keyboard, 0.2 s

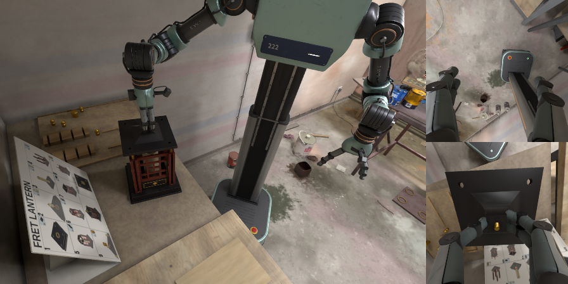R -168 523 644, 0 100 0, 36 0 -93, 28, tips 0 -23 145, 12 22 147, -12 22 146. L 546 614 593, 0 100 0, -96 0 28, 126, tips 0 75 145, 12 -74 147, -12 -74 147. Base. Camera 1669, 7 67 74, 99 -11 0

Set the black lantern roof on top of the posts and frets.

R> d3 f3 w1 x15
